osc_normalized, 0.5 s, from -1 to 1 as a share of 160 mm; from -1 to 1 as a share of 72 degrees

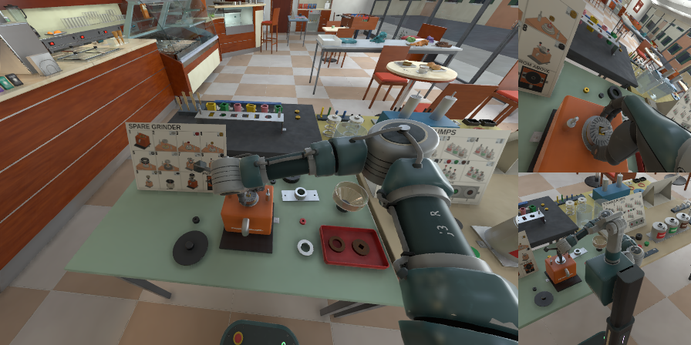R 481 78 163, -1 0 -100, 94 -34 -1, 49, tips 14 14 124, 24 77 125, 6 77 125, -10 43 56, -22 42 51. Base. Head 6 46. Camera 134 7 635, 69 7 -72, 10 -99 0

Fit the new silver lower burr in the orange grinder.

[0.002, -0.001, 0.033, 0.001, 0.000, 0.003, -0.11, -0.009, -0.153, 0.022, 0.010, 0.096, 0.013, 0.001, 0.084, 0.016, 0.000, 0.000, 0.000, 0.000, 0.000, 0.000, 0.000, 0.000, 0.000, 0.000, 0.000]
